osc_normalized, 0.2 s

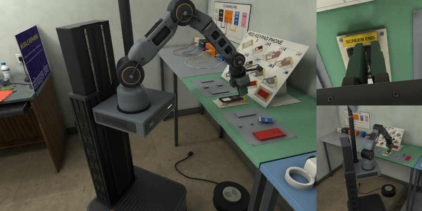R 472 365 57, 26 24 -94, 68 -74 0, 9. Base. Camera 617 -696 540, -46 75 -48, 87 50 -6

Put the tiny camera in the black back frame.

[-0.033, 0.067, -0.034, 0.000, 0.000, 0.000, 0.83, 0.000, 0.000, 0.000]
